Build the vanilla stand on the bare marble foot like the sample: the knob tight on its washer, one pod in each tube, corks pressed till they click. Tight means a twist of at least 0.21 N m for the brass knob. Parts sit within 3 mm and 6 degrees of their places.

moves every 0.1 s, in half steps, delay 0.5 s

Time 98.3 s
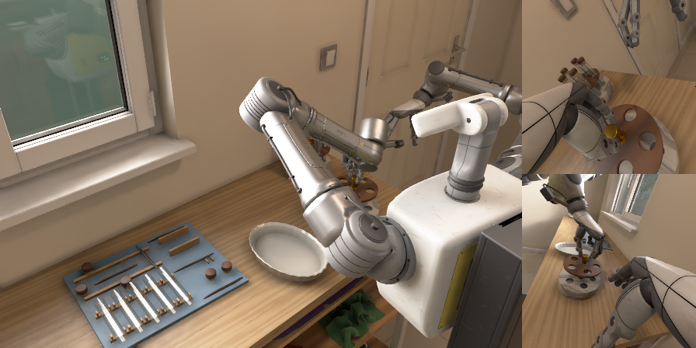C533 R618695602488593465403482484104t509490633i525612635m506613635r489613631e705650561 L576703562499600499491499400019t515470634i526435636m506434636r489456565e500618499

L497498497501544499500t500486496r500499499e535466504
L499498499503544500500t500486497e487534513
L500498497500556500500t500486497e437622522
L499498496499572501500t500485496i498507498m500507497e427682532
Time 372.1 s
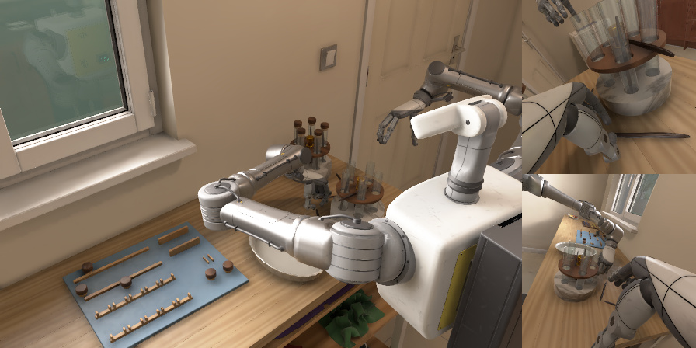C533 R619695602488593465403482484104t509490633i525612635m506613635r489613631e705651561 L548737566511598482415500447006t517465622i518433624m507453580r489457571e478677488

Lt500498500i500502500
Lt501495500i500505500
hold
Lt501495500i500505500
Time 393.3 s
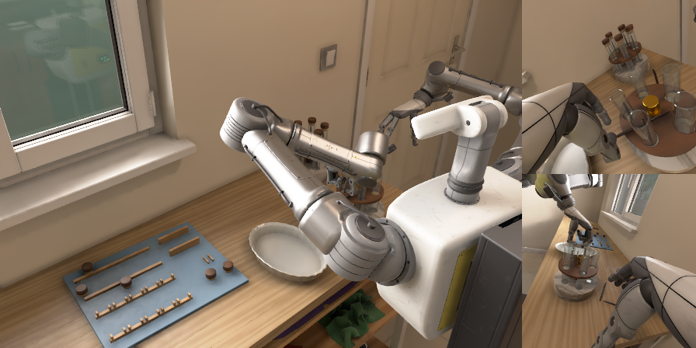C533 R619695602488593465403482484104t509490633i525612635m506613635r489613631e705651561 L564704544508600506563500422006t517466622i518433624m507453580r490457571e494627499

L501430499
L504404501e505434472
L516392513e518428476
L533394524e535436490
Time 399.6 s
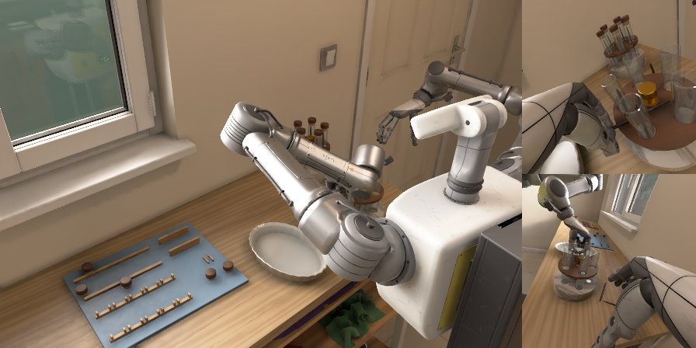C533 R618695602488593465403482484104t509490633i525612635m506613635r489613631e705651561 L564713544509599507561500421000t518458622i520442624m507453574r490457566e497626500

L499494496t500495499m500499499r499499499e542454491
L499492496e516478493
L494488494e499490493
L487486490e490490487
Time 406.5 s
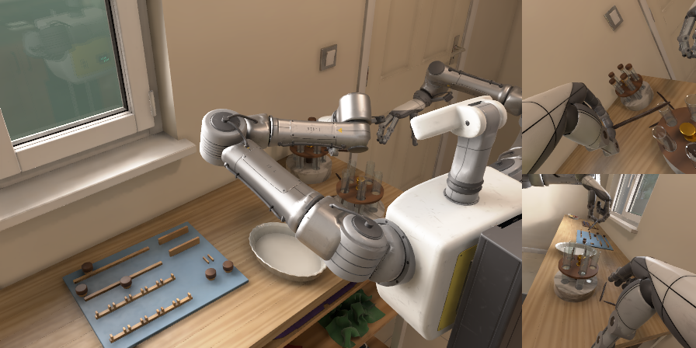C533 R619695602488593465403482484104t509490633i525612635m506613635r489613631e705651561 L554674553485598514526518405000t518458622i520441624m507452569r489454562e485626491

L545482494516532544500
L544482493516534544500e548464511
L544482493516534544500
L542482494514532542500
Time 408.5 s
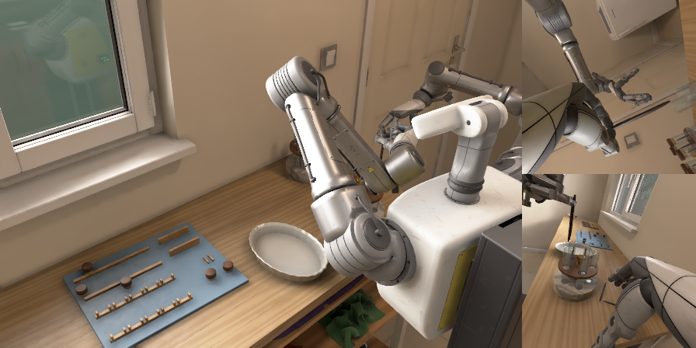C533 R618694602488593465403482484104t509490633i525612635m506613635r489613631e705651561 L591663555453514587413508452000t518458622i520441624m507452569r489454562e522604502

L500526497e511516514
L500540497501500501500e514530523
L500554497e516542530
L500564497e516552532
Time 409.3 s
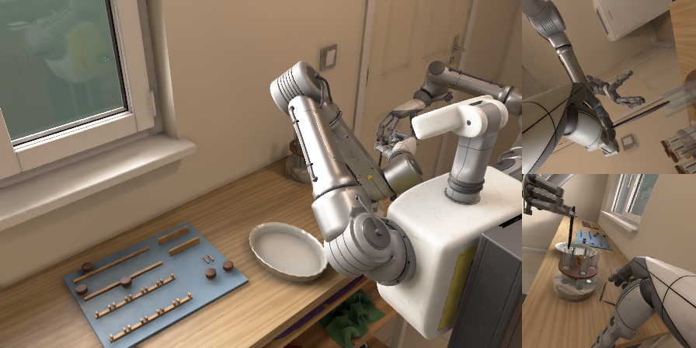C533 R619695602488593465403482484104t509490633i525612635m506613635r489613631e705651561 L591672555453513587412506452000t518458622i520441624m507452569r489454562e525610506

L500532497
L500514497
Lt500495498
hold
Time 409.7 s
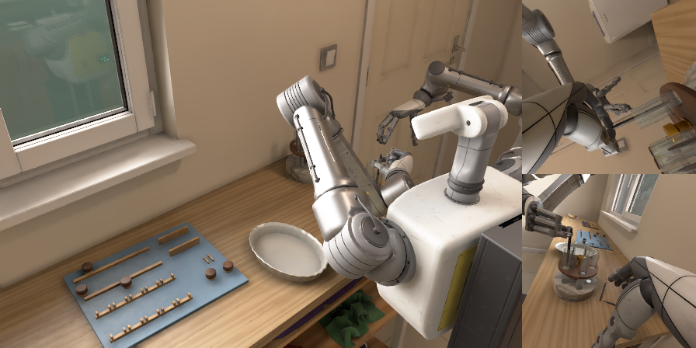C533 R618695602488593465403482484104t509490633i525612635m506613635r489613631e705651561 L591687555453513588412506452000t518458622i520441624m507452569r489454562e529622513

hold
Lt500497499i500502499
Lt500500501i500501500
Lt500501500i500499500
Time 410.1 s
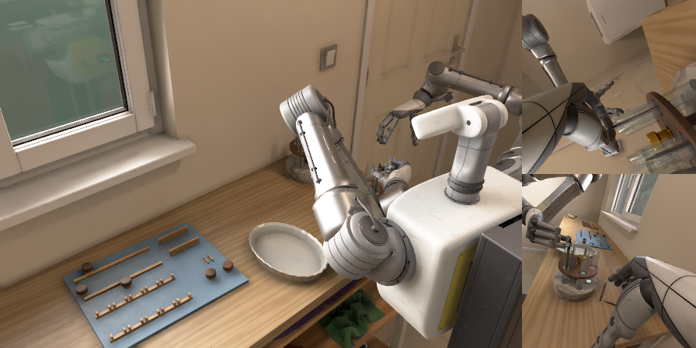C533 R618694602488593465403482484104t509490633i525612635m506613635r489613631e705651561 L591691555453513587412506452000t518458622i520441624m507452569r489454562e530626514

hold
Lt500501499i500499499
Lt500501500i500499500
Lt499505500i499494500m500500501
Li499495500m500501505r500502504
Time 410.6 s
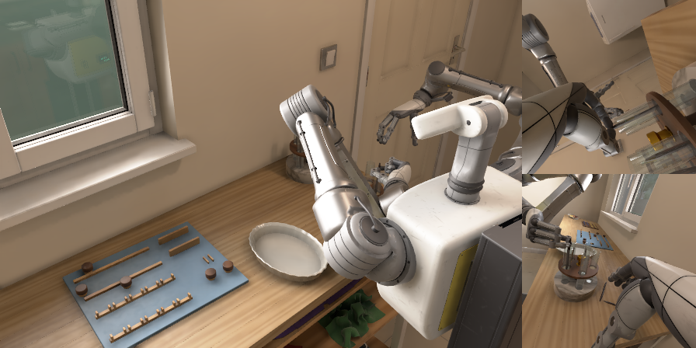C533 R619695602488593465403482484104t509490633i525612635m506613635r489613631e705651561 L591691555453513587412506452000t518459623i519440625m507452569r489454562e530626514

Lm500501508r500501506
Lt500501500m500501508r500501506
Lr501501505
hold
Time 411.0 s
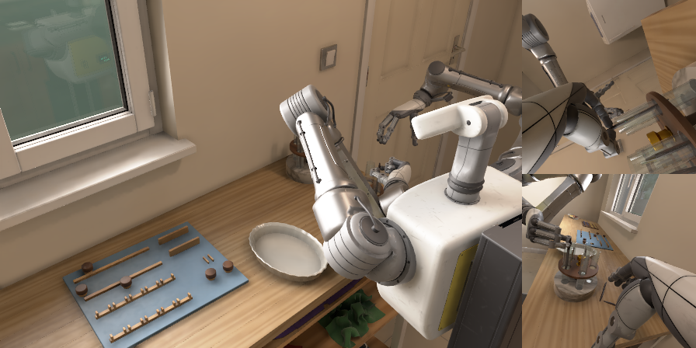C533 R618695602488593465403482484104t509490633i525612635m506613635r489613631e705651561 L591691555453513587412506452000t518461622i519438624m507452570r489454562e530626514

Lm500500502r500501502
Lr500500501
hold
L497490497499500499500t500501500i500499500
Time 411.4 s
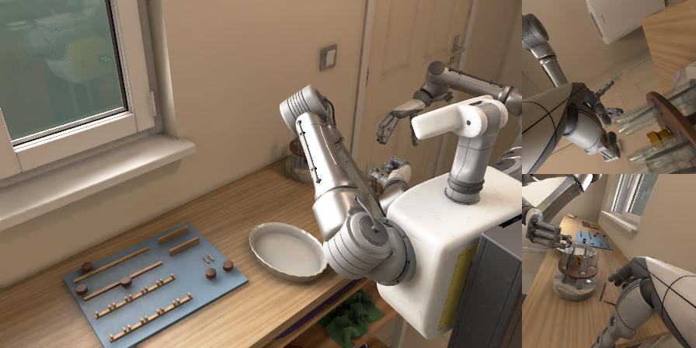C533 R618695602488593465403482484104t509490633i525612635m506613635r489613631e705651561 L591691555453513587412506452004t517464622i518434624m507453578r489456569e530626514

L496472499497498494500
L489458506491494486500e466472480
L480456514483488472500t500501500e443476475
L472462523477484461500e426490472
L468472527477482455500e419506474
L465480527476482454500e423512472
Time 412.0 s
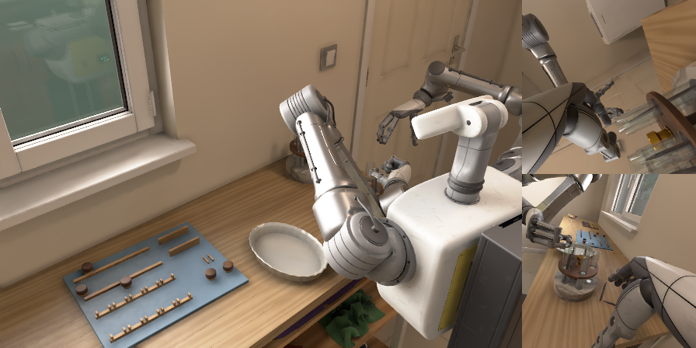C533 R619695602488593465403482484104t509490633i525612635m506613635r489613631e705651561 L590690555453514587412506452005t517464622i518434624m507453580r489456571e528624513

L466484529476482454500e426516472
L465484527476482454500e430516471
L465486527476482454500
L463486529476482454500
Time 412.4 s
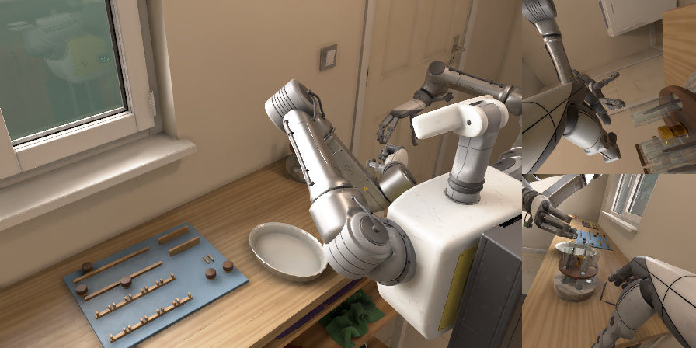C533 R618694602488593465403482484104t509490633i525612635m506613635r489613631e705651561 L585683559451538578422519441006t517465622i518433624m507453580r489456571e515621508

L463486529473482454500
L462486527474482455500e449516469
L462488527476482454500e452516469
L461488529476480454500
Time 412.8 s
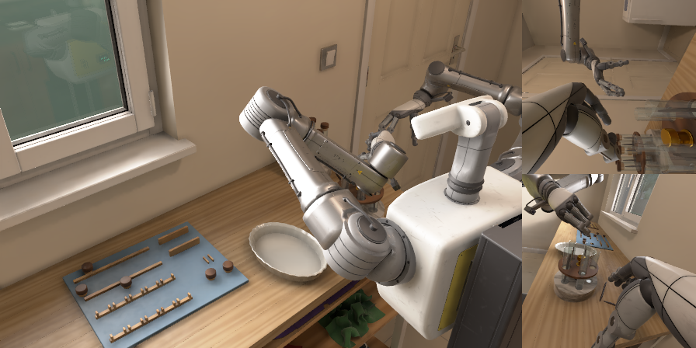C533 R619694602488593465403482484104t509490633i525612635m506613635r489613631e705651561 L579681564457563564437530429006t517465622i518433624m507453580r489456571e501624502

L461488529476482454500
L461490529476482454500
L461492529476482454500
L459492527474480455500
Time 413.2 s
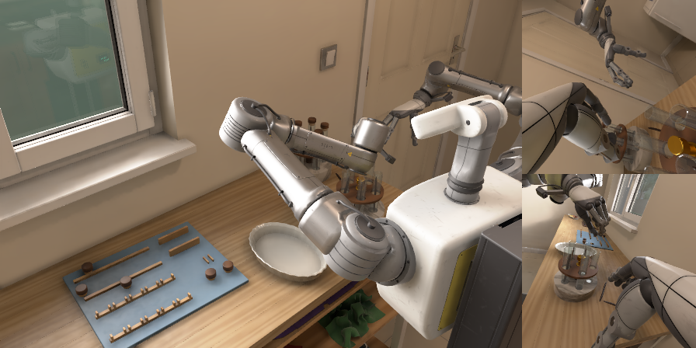C533 R618695602488593465403482484104t509490633i525612635m506613635r489613631e705651561 L573680570474585545457532415006t517465622i518433624m507453580r489456571e490627496

L462492527474482455500
L459502527476482454500e480522486
L459520527476480454500
L463542523478482459500
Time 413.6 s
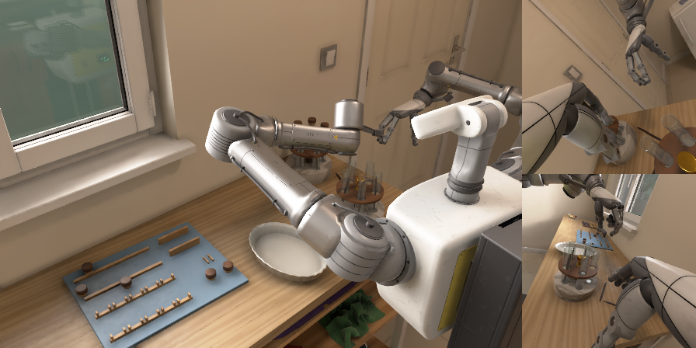C533 R618694602488593465403482484104t509490633i525612635m506613635r489613631e705651561 L565679577504597524482525405006t517465622i518433624m507453580r489456571e483631491

L473562516484488470500
L484572507491494483500
L493570501496496493500
L499566499e500542506
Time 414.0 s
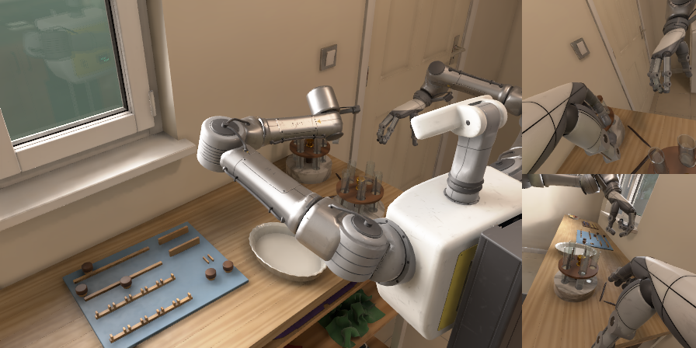C533 R619695602488593465403482484104t509490633i525612635m506613635r489613631e705651561 L559679581530595510499511401006t517465622i518433624m507453580r489456571e478636487

L501564496
L501564496
L500562497
L497564497
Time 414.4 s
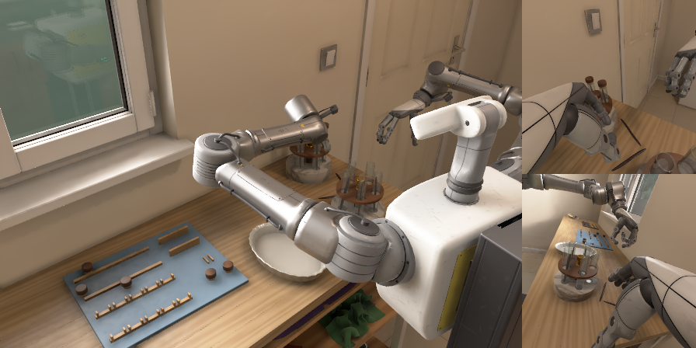C533 R618695602488593465403482484104t509490633i525612635m506613635r489613631e705651561 L555692585547588503507500400006t517465622i518433624m507453580r489456571e476648488

L499564496
L500564497
L500564497
L500562497e509544503
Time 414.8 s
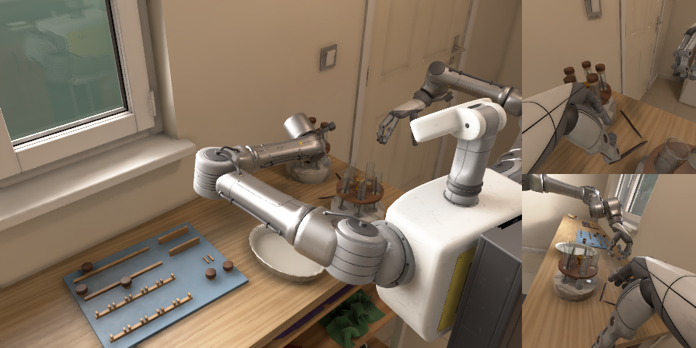C533 R619694602488593465403482484104t509490633i525612635m506613635r489613631e705652561 L555705585547588503508499400006t517465622i518433624m507453580r489456571e476657488

L500560497e507542499
L500548497e507538499
L500536494e506530500
L500518497
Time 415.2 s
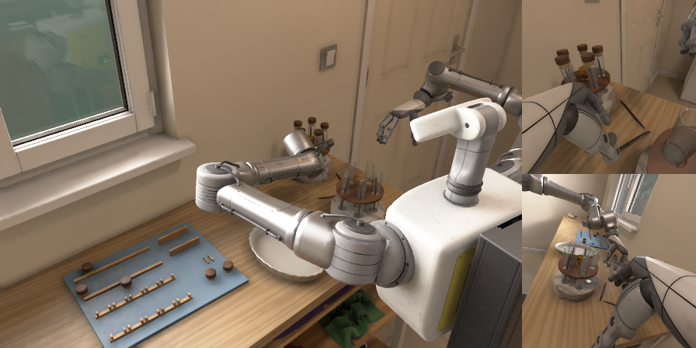C533 R618694602488593465403482484104t509490633i525612635m506613635r489613631e705652561 L555720585547588503508500400006t517465622i518433624m507453580r489456571e476667488

L500506497
L500500497
hold
hold
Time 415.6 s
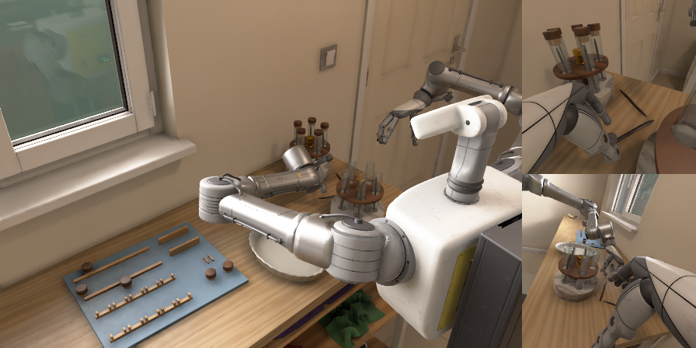C533 R618695602488593465403482484104t509490633i525612635m506613635r489613631e705651561 L555731585547588503508500400006t517465622i518433624m507453580r489456571e477675488

L497504497
L499514499
L500526497
L500534497
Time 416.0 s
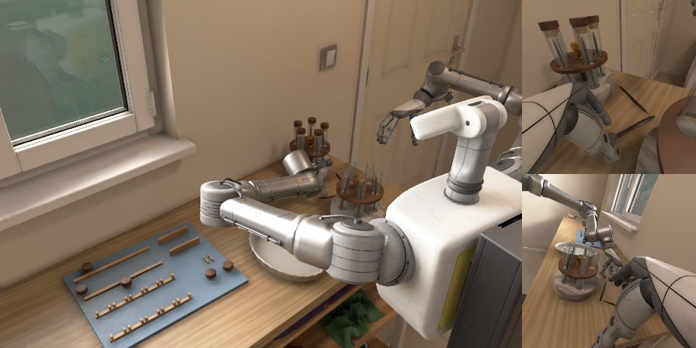C533 R619694602488593465403482484104t509490633i525612635m506613635r489613631e705651561 L555732585547588503508500400006t517465622i518433624m507453580r489456571e477675488

L500530497
L500520497
L500510497
hold
hold
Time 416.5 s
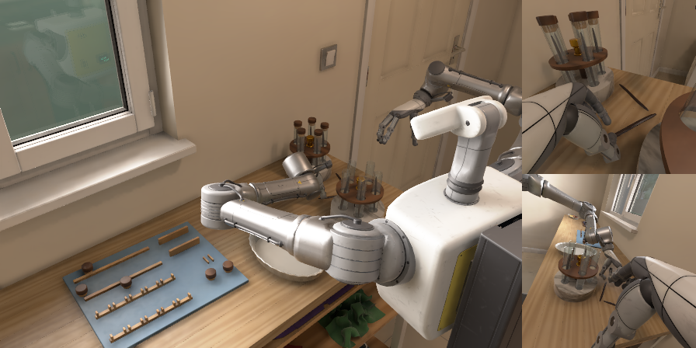C533 R619694602488593465403482484104t509490633i525612635m506613635r489613631e705651561 L555736585547588503508500400006t517465622i518433624m507453580r489456571e478679488

hold
Lt500498500i500502500
Lt501495500i500505500
L499500496
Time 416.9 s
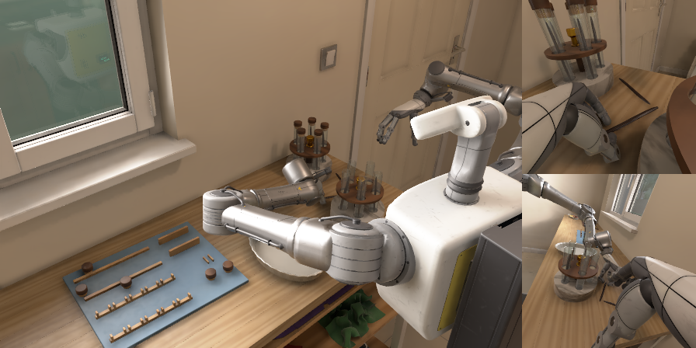C533 R619694602488593465403482484104t509490633i525612635m506613635r489613631e705651561 L555740585547588504508500400006t517466622i519433624m507453580r489456571e479681488

Lt501495500i501505500
Lt501495500i501505500
L500498497
Lt500499500i500501500
Lt500497498i500503498m499500498r500500499
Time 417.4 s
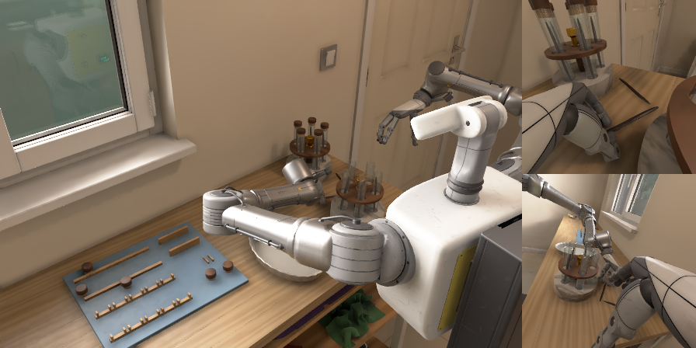C533 R618695602488593465403482484104t509490633i525612635m506613635r489613631e705651561 L555740585547588504508500400000t518462622i519437624m507453580r489456571e479682488

Lm500500496r500500497
hold
Lm500500497r500500497
Lm500500497r500499497
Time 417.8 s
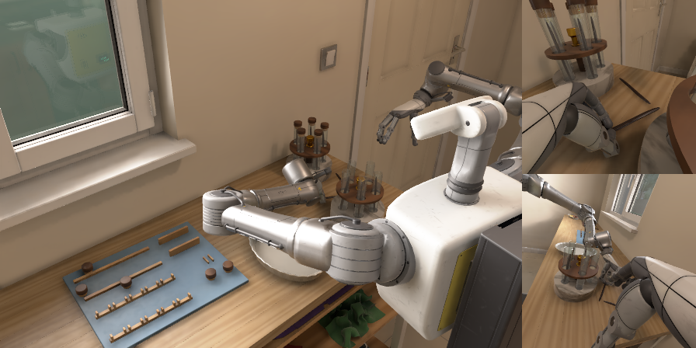C533 R618694602488593465403482484104t509490633i525612635m506613635r489613631e705651561 L555740585547588503508500400000t518459623i519440624m507453580r489456571e479681487

hold
hold
L499496499
L499492499
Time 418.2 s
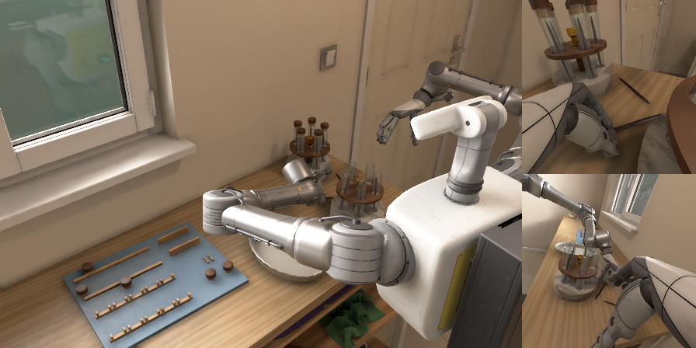C533 R618694602488593465403482484104t509490633i525612635m506613635r489613631e705651561 L555740585547588503508500400000t518459622i519441623m507453576r489456568e479681487

L496482496
L494472494
L489462494
L484460493e489462497
